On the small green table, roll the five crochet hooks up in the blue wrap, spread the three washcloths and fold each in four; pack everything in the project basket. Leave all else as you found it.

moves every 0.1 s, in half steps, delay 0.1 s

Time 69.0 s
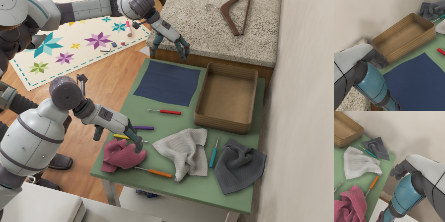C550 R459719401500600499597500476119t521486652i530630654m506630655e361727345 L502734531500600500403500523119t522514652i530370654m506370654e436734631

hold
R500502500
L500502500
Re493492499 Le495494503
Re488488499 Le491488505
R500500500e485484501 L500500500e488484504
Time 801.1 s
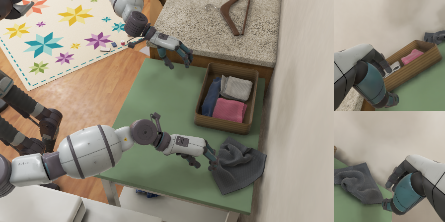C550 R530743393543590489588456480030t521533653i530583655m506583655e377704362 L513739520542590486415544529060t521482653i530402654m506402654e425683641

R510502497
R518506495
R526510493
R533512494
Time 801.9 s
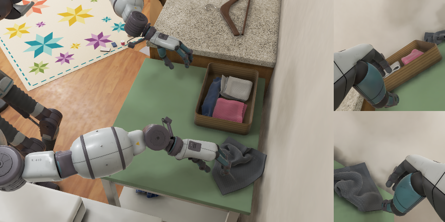C550 R541747391542590490588456480036t521530653i530586655m506586655e384705368 L513739520542590486415544529060t521482653i530402654m506402654e425683641

R536514492e528496523
R538514491e529498525
R538514491
R536516490
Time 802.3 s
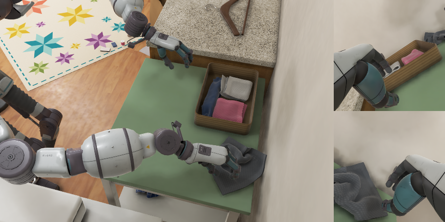C550 R549750389542590490588456480036t521530653i530586655m506586655e391705373 L513739520542590486415544529060t521482653i530402654m506402654e425683641

R534520491 L500500500
R528528494
R522532495
R516532496
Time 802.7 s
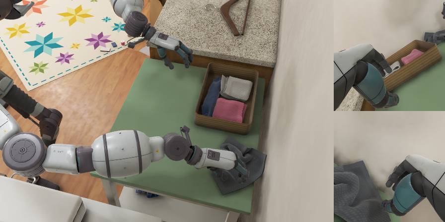C550 R556755387542590490588457480036t521530653i530586655m506586655e397706379 L513739520542590486415544529060t521482653i530402654m506402654e425684641

R512530496
R508522498502502499500
R504514500
hold
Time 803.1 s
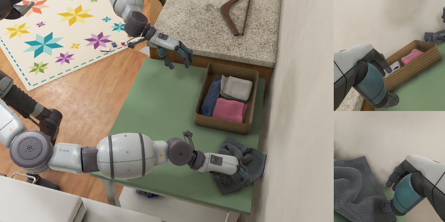C550 R558761386542590490588456479036t521530653i530586655m506586655e399708384 L513739520542590486415544529060t521482653i530402654m506402654e425684641

hold
hold
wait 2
R500502500
R502504499499498498500
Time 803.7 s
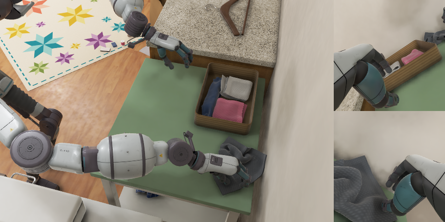C550 R558761386543590490587456479036t521530653i530586655m506586655e399709384 L513739520542590486415544529060t521482653i530402654m506402654e425684641

R502504499
R500504500
hold
R500502500
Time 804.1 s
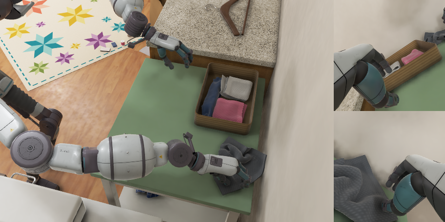C550 R558762386543590490587456480036t521530653i530586655m506586655e399709384 L513739520542590486415544529060t521482653i530402654m506402654e425684641

R500502500
R498504501
R495504503
R490504503
R479504507
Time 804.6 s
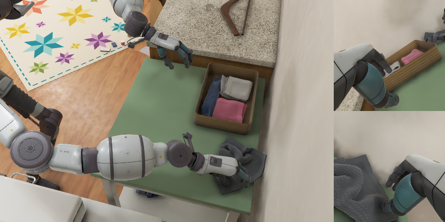C550 R558763387543590490587456480036t521530653i530586655m506586655e399710384 L513739520542590486415544529060t521482653i530402654m506402654e425684641

R467506511
R457506516
R449504523
R443504526t500498500
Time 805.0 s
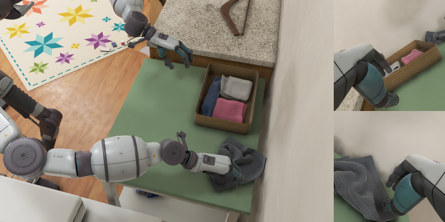C550 R551763389544589490587455480035t521531653i530586655m506586655e393713379 L513739520542590486415544530060t521482653i530402654m506402654e425684641

R443504526t500497500
R445504525501500502500
R446506526t500496501
R444504527
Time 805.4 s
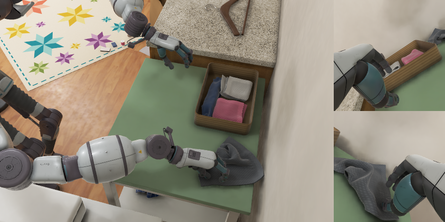C550 R540763394544589490587455480034t521532653i530586655m506586655e383717373 L513739520542590486415544530060t521482653i530402654m506402654e425684641

R445506529t500496501
R446506531t500495501
R448506534t500495501
R448506534t500494501
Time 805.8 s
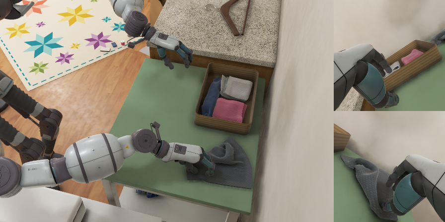C550 R528763400544589490587455480034t521532653i530586655m506586655e375720368 L513739520542590486415544530060t521482653i530402654m506402654e425684641

R450506538
R450506538t500494501
R451506540
R454508541t500494501
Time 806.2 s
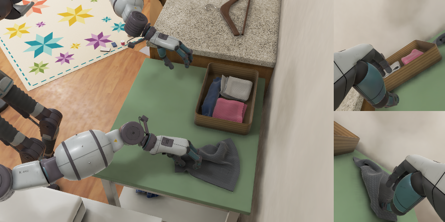C550 R517763408544589490587455480035t521531653i530586655m506586655e368723366 L513739520542590486415544530060t521482653i530402654m506402654e425684641

R455506542
R455506544t501493501
R456506546t501493500
R459506547
